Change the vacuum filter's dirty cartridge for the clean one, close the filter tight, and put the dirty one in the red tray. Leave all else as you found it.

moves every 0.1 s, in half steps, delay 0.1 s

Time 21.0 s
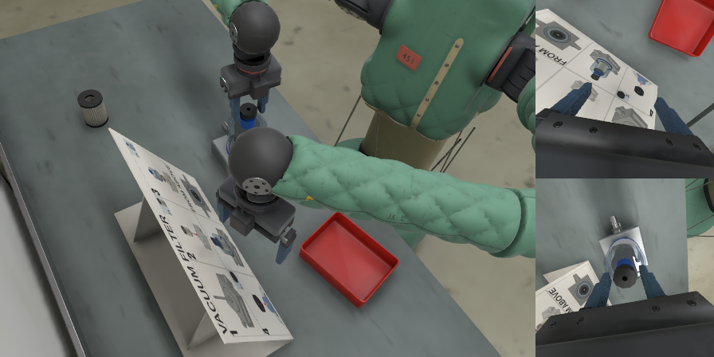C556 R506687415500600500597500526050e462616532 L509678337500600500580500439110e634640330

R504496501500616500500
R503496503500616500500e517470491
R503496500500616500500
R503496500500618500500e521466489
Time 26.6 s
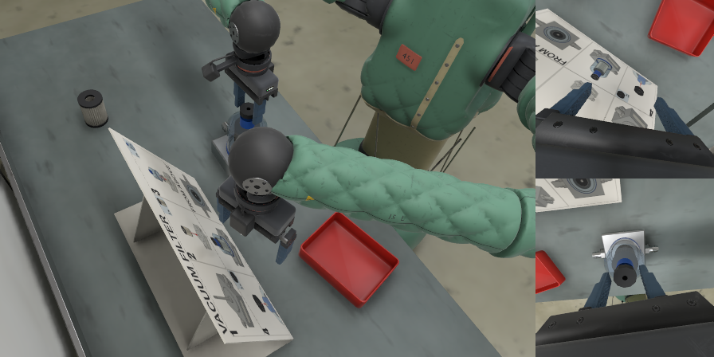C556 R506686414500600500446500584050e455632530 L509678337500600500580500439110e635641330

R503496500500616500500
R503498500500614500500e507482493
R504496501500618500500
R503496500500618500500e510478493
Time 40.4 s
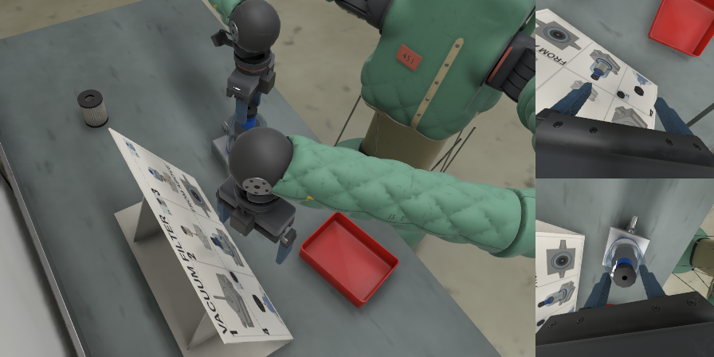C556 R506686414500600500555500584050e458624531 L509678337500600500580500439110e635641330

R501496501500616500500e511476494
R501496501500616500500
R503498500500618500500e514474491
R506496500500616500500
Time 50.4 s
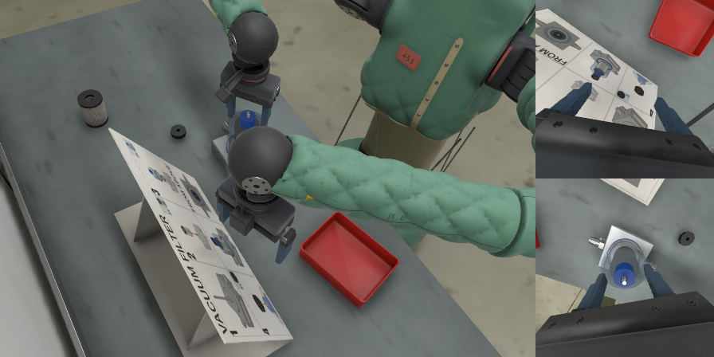C556 R506692415500600500407500536065e463615531 L509678337500600500580500439110e634641330

R503498500500500500460
R501498501500500500460
R501496501500500500461
hold
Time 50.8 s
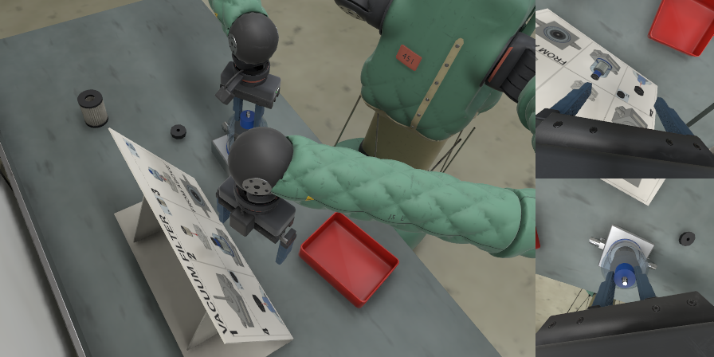C556 R506692415501600500407501536033e463615531 L509678337500600500580500439110e634641330

hold
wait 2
R504474501
R504446501
R504414501
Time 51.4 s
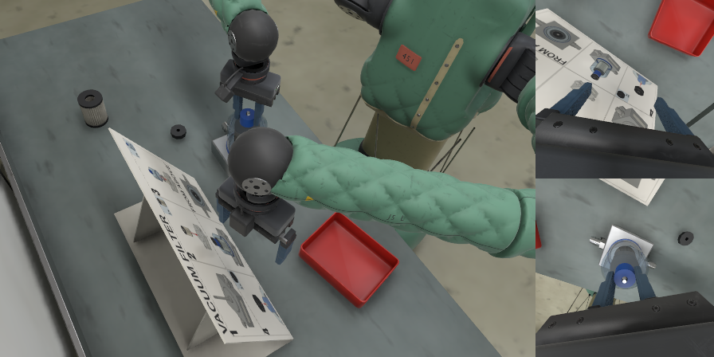C556 R506688415501600500407501536033e464613532 L509678337500600500580500439110e634641330

R503394500e514474502
R503382500e516472501
R502388504e514474502
R495406531e509488525
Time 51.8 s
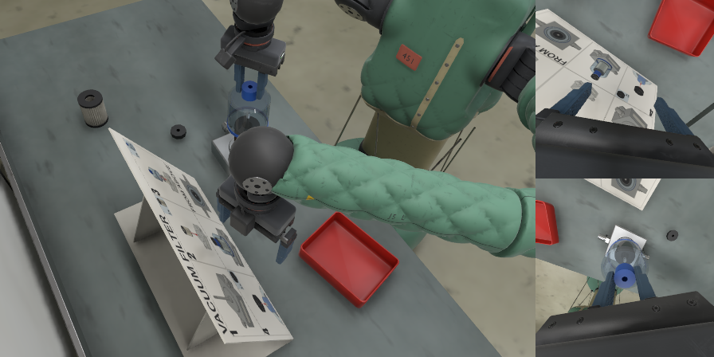C556 R506668415501600500407501536033e467608535 L509678337500600500580500439110e635640330

R487428561e502508554
R479474587e490536575
R477518596e482556579
R477554593e477570577
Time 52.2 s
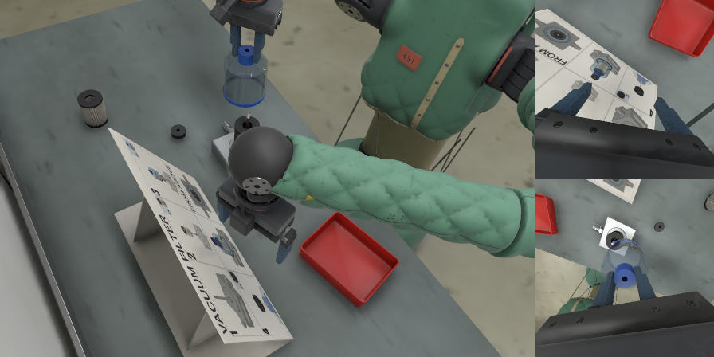C556 R502659431500600500407501536033e467613552 L509678337500600500580500439110e634641330

R482570581501500501500e478574567
R484578573
R485582568
R488584563
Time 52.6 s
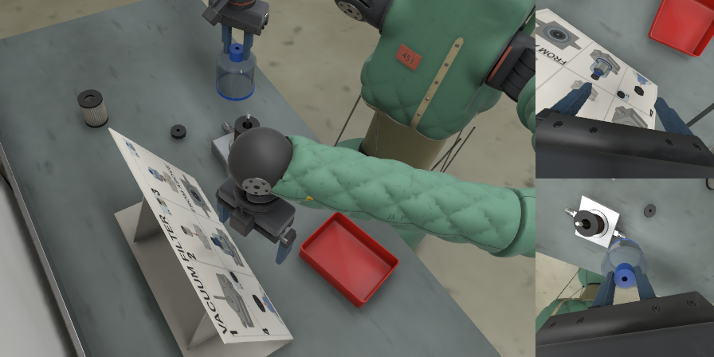C556 R498673445500600500407500536033e464625564 L509678337500600500580500439110e635641330

R491590554
R494594536e487568526
R498592517
R502574504
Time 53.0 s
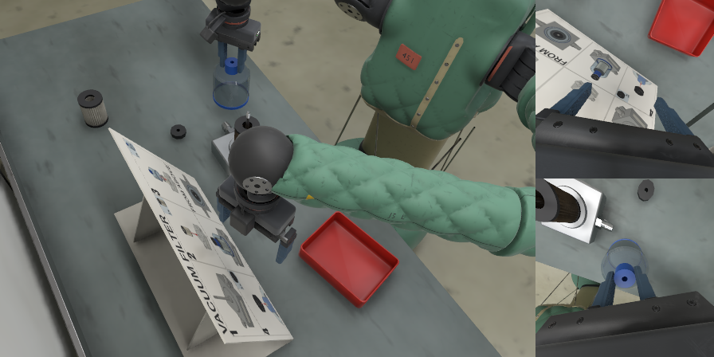C556 R496696454500600500407500536033e461643575 L509678337500600500580500439110e635641330

R503548500
R504524501
R504508501500500500521
hold
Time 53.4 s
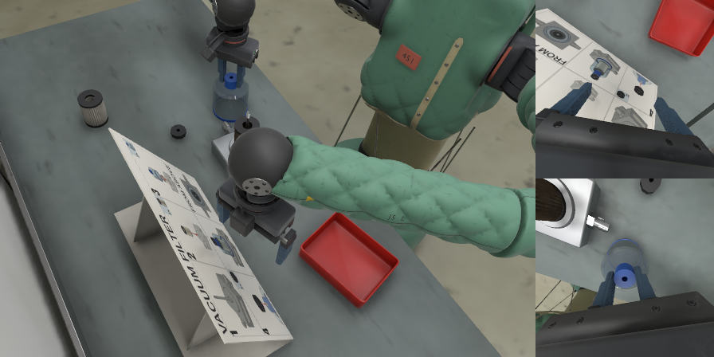C556 R496703455500600500407500536033e461645575 L509678337500600500580500439110e635641330

hold
hold
R501498501
hold
hold
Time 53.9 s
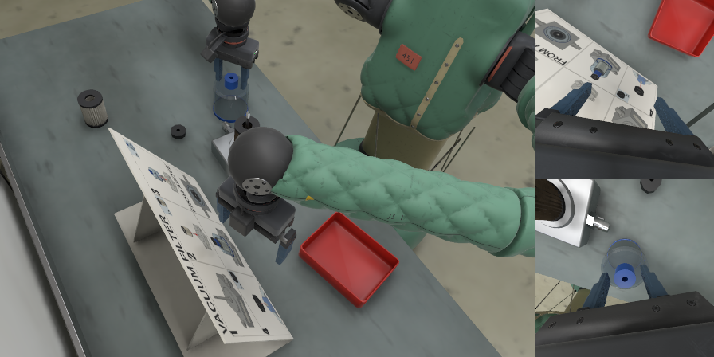C556 R496704455500600500407500536054e461645575 L509678337500600500580500439110e635641330

R503496500
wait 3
R497476500500502500540 L502496524500500500485
R486458498499504501540 L500494550
R456456492499504501535 L500490579
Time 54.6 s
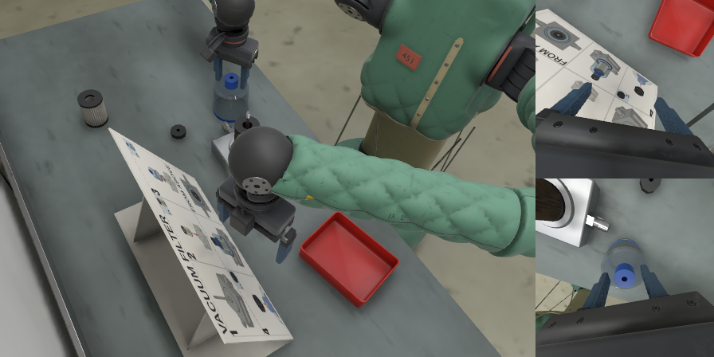C556 R495701454500600501407500537071e461644576 L509678340500600500580500439104e634641330

R426466486500504500500 L498488599e474490514
R405482482500506500500 L497488612e468486517
R400496481500508500500e491510489 L496490611e465490517
R397504481500506500500 L498490610e461492518
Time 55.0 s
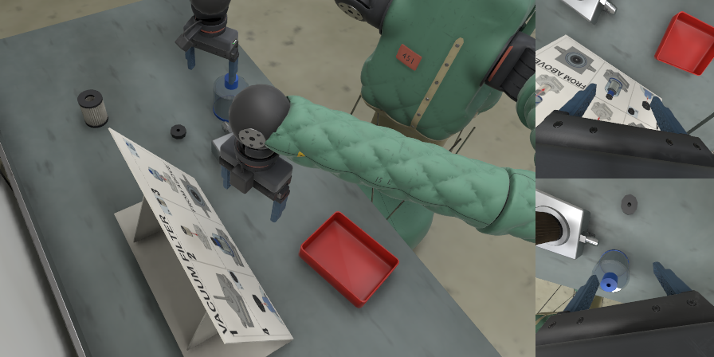C556 R479696451500600500409500541095e461645576 L508676360500600500580499439095e630637333

R397508481500506500500 L500488612e458490521
R400510481500506503500 L500488609e457490523
R400510481500506503500 L500488612e454490526
R400512481500506503500 L498490610e452490529
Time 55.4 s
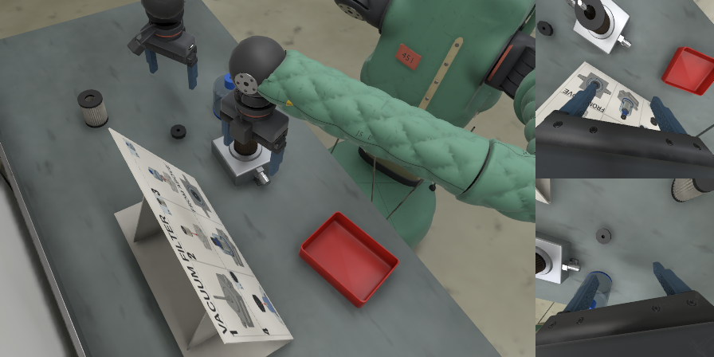C556 R457698447501600500411501545095e460645573 L507675383500600500580499439095e623633337

R397512481499508501500 L498494610e447492530
R397512481499508501500 L497504609e447496530
R400512481500506503500 L499518600
R399512480500506503500 L501532575
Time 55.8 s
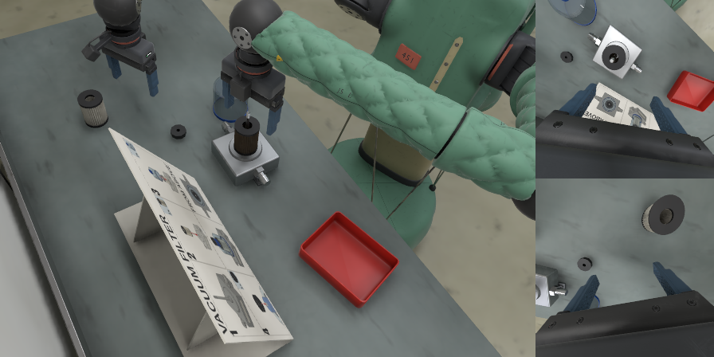C556 R438701444501600500413501549095e458644569 L506675403500600500580499439095e616630342

R406510481499506501500 L503538544
R422508484499504501500 L502528518
R440506488500504503500 L503514508
R469500493
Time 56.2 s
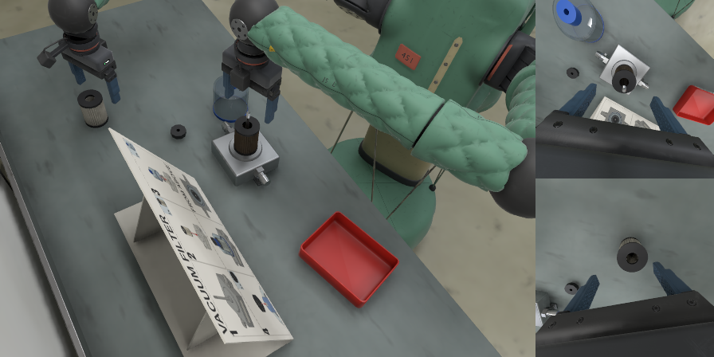C556 R416704440501600500415501553095e456642560 L506682414501600500580499439095e611633344

R489498498
hold
hold
hold
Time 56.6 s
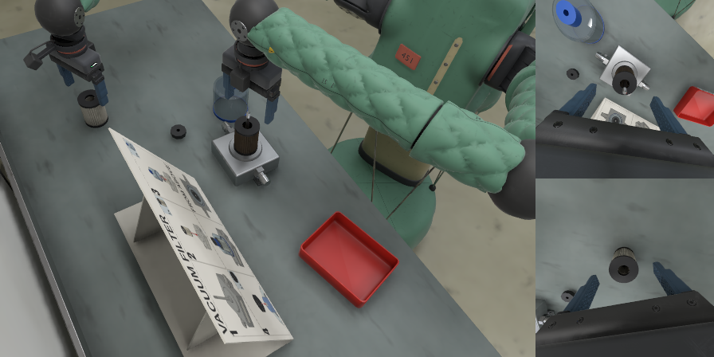C556 R413705440500600500415500553095e456641559 L506682415500600500580500439095e611633344

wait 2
L504496501
L506494500
L506494500
hold
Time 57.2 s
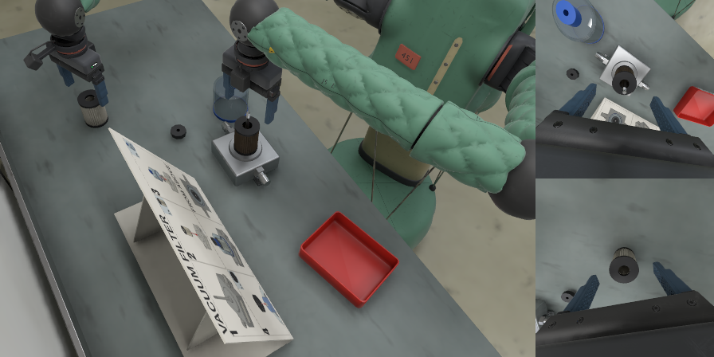C556 R413705440500600500415500553095e456641559 L506682414500600500580500439095e611633344

hold
R504514501 L501520501
R504534501 L501544501
R504544501 L500562500e486536495
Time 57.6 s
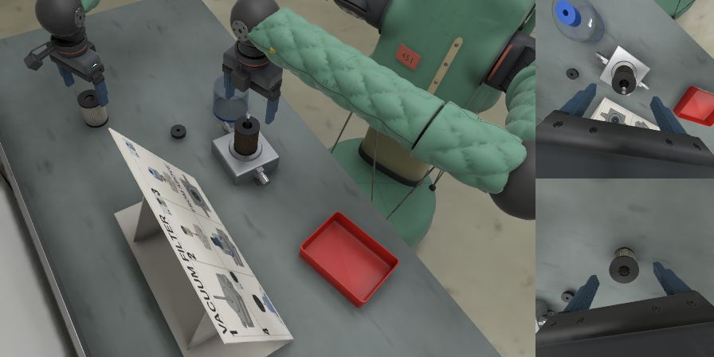C556 R413706440500600500415500553095e456642559 L507683415500600500580500439095e611634344

R504542501 L501566499e486536495
R506526503 L501564501e486538495
R506510503 L503556503
L503534503
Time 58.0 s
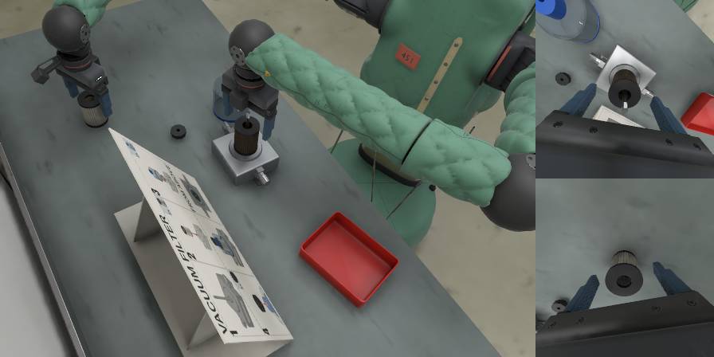C556 R413715440500600500415500553095e455644559 L506699414501600500580500439095e609641342

L503510500
hold
R503496500 L503498500
hold
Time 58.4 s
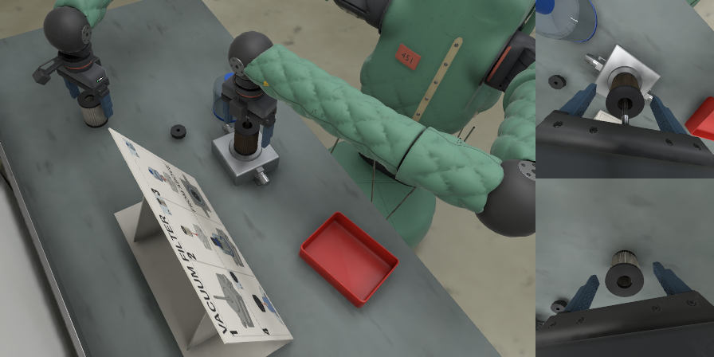C556 R414715440500600500415500553095e455644559 L506702415500600500580500439095e609642342

hold
R503496500500500500460 L503496500500500500460
R503496500500500500460 L503496500500500500460
R503496500500500500460 L503496500500500500460
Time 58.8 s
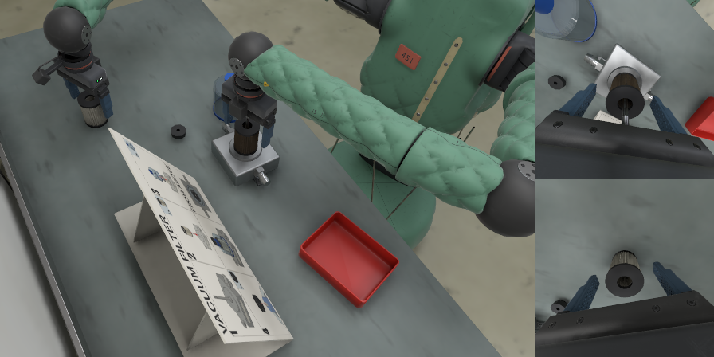C556 R414715440500600500415500553082e455644559 L506702415501600500580500439076e609642342

R503496503500500500460 L503496500499500501460
R503496503500500500460 L503496500499500501490
R503494500500500500490 L501498501500500500490
R503492500500500500490 L503494503500500500490
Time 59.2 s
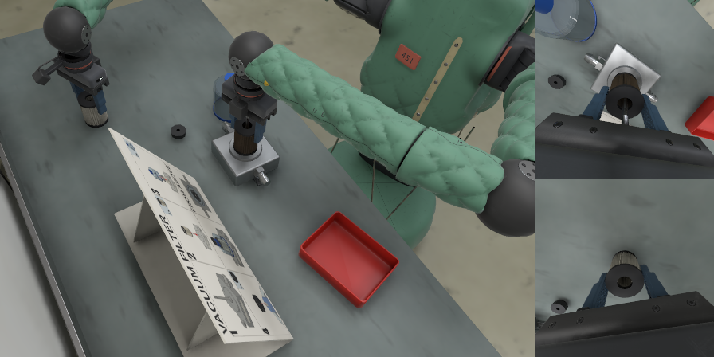C556 R414715440500600500415500553054e455644559 L506702414500600499580500439055e609642342

R503474500500500500490 L504474501
R506452500e498496490 L503446500
R523428496 L503414500
R544420491 L501392501
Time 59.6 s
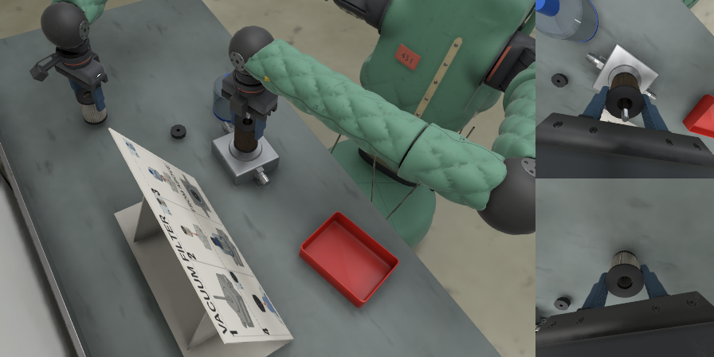C556 R414709440500600500415500553054e456643560 L506695414500600499580500439055e610637343

R569430482 L504384501e501452520
R588444476 L508386497e504452520
R597456475500500500500 L522404477e520468502
R598458474 L539430452e540484483
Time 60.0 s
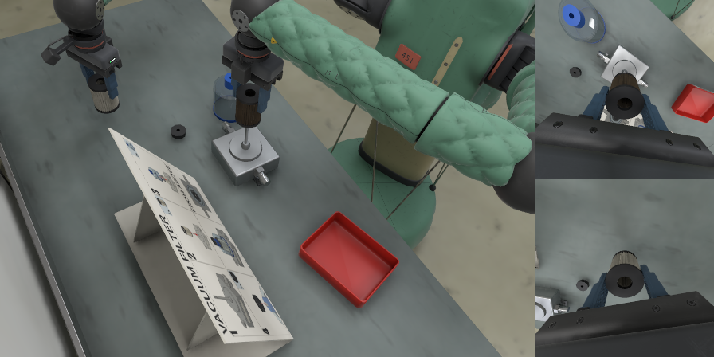C556 R429696436500600500415500553054e458637559 L507673414500600499580500439055e614627345

R602456472 L560468430e561506464
R599456472 L569508420e571526454
R601456474 L573532415e576538448
R598456474 L569538420e575540452
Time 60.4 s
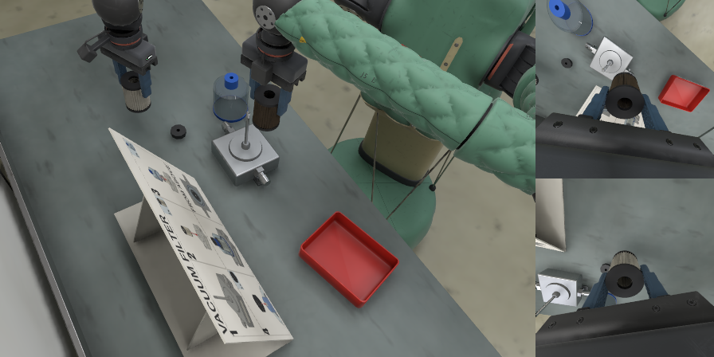C556 R449688430500600500415500553054e459631556 L519669399500600500580500439055e630629336

R600456475 L568542421e576540456
R600458475 L568542421
R600456475 L569542420
R600456475 L571544421
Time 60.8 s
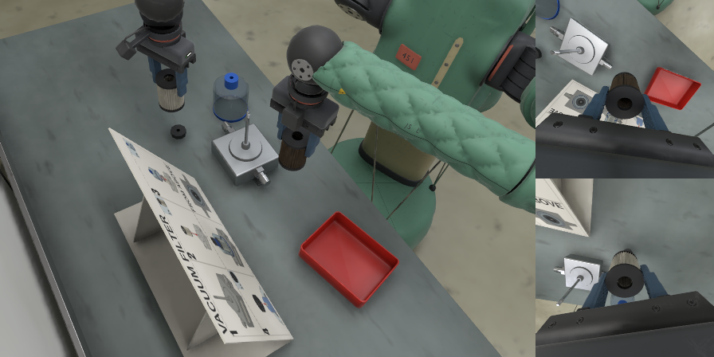C556 R467681425500600500415500553054e461625552 L531677384500600500579500439055e643635329

R600460475e511460450 L569542420e581544472
R600462475e511462447 L569544420e583542476
R601466474 L569542420e583542479
R597472475 L568542424e579542483
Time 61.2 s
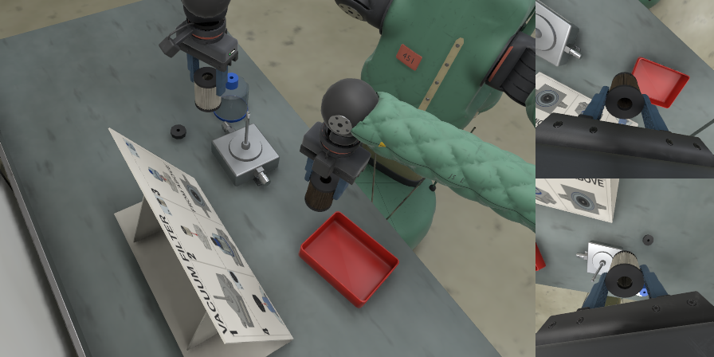C556 R490672419500600500415500553054e465613542 L546688365500600500579500439055e666645321

R584482480 L565542424e576542486
R564490483 L560540433500500500500e568542489
R539494490 L543536450e548534493
R518498498 L526528472e523524496
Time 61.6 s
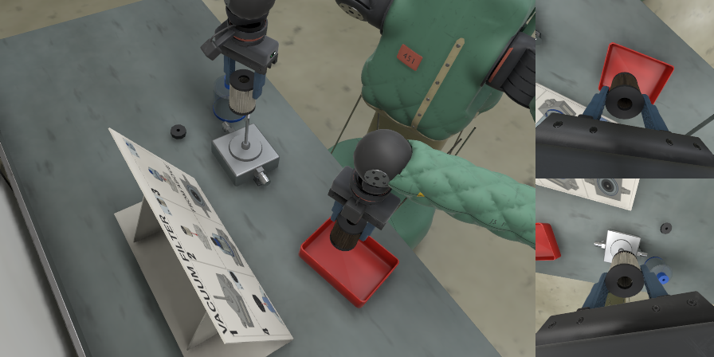C556 R504669415500600500415500553054e467608536 L558696352500600500580500439055e679651319

R504498501 L511516488e504512498
hold
hold
hold
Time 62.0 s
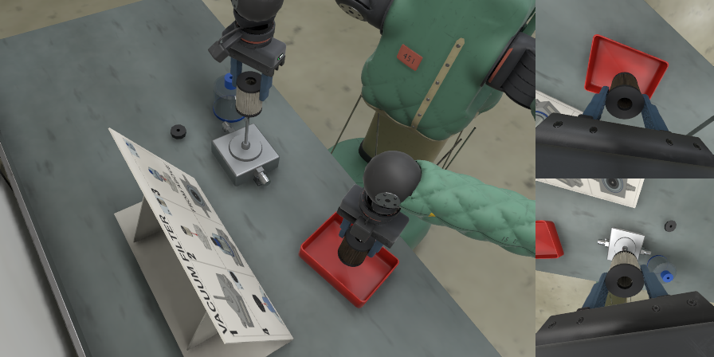C556 R506669414500600500415500553054e467607535 L561700348500600500580500439055e683653319

R503516503
R503538503
R501566501
R501582501
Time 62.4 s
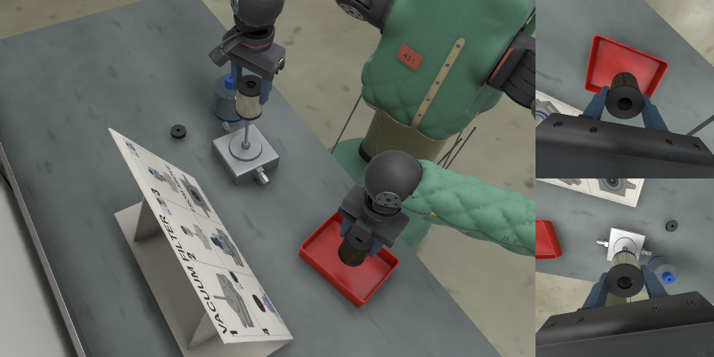C556 R506675414500600500415500553054e466609534 L561700348500600500580500439055e684653319

R501594501
R503586500e481534471
R504568501
R503552503
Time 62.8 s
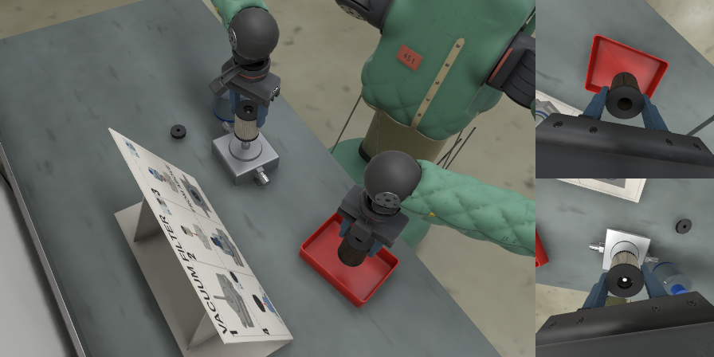C556 R506692414500600500415500553054e463614531 L561700348500600500580500439055e684653319

R501536501
R501528501
R503516500
R503508500
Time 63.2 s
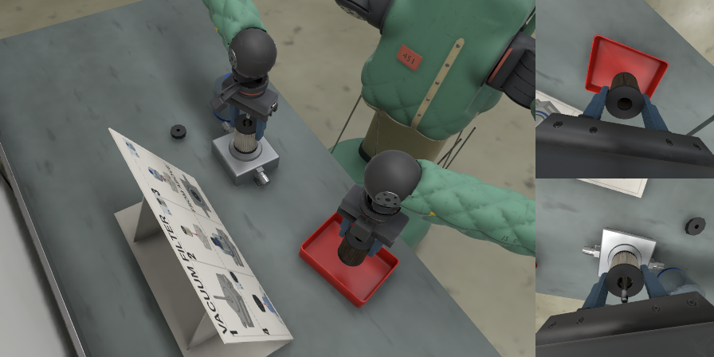C556 R506702415500600500415500553054e462617529 L561700348500600500580500439055e684653319

hold
R501500501
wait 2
R501500501500500500522
hold
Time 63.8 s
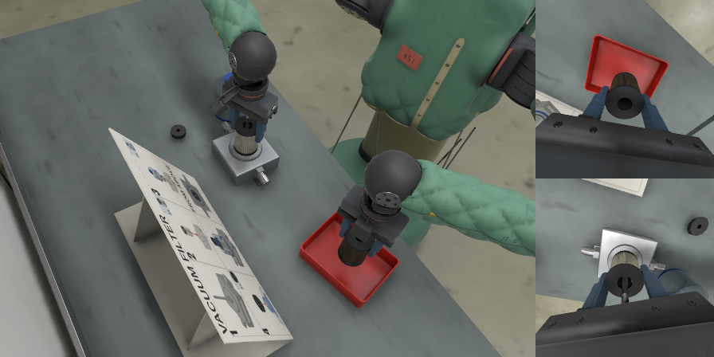C556 R506702414500600500415500553054e462617529 L561700348500600500580500439055e684653319

hold
R501500501
hold
hold
R501482501
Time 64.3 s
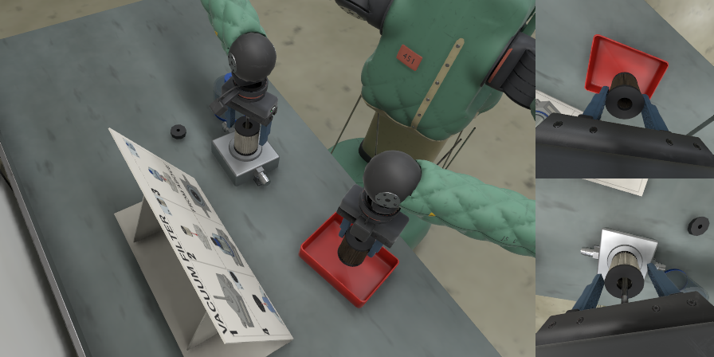C556 R506703415500600500415500553076e462617529 L561700348500600500580500439055e684653319

R501458501
R502428504
R502404510e510480515
R496406534e506492538
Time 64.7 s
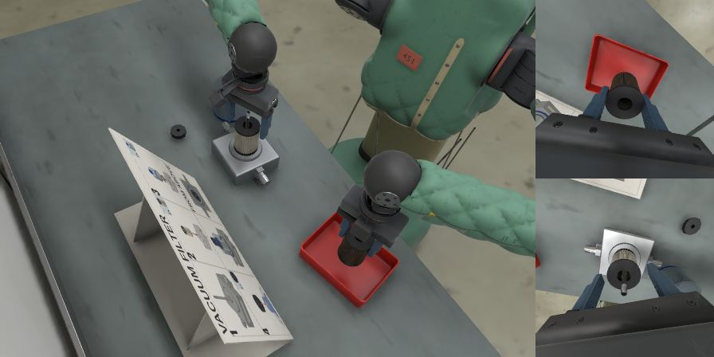C556 R506695415500600500415500553076e463615531 L561700348500600500580500439055e684653319

R484436570e498514572
R475476600e491542598
R472510610e488562604
R473532606e488574598
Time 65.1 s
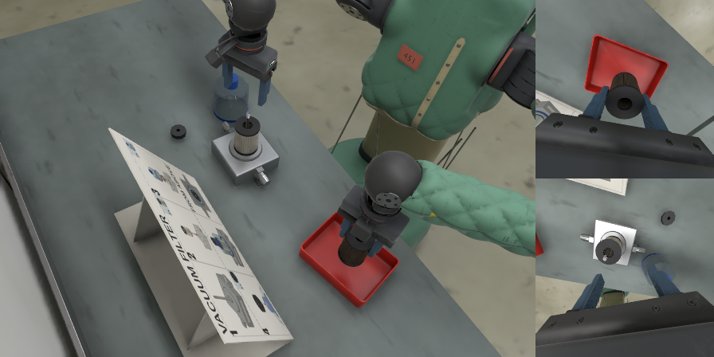C556 R503682427500600500415500553076e463617548 L561700348500600500580500439055e684653319

R475548603e491584592
R479552590e492586582
R486544568
R492528547
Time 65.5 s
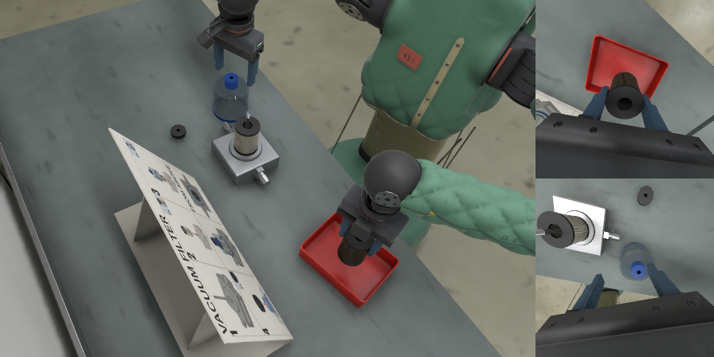C556 R497692450501600499415501553076e462638573 L561700348500600500580500439055e684653319

R497514524
R502504510
R503498503
hold
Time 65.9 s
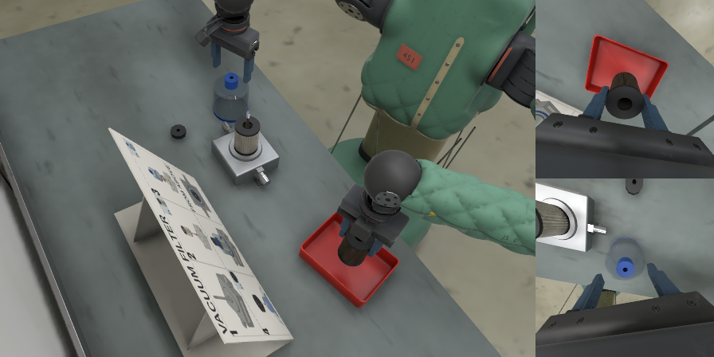C556 R496696455500600500415500553076e462642576 L561700348500600500580500439055e684653319

hold
hold
R503512500
R503526500
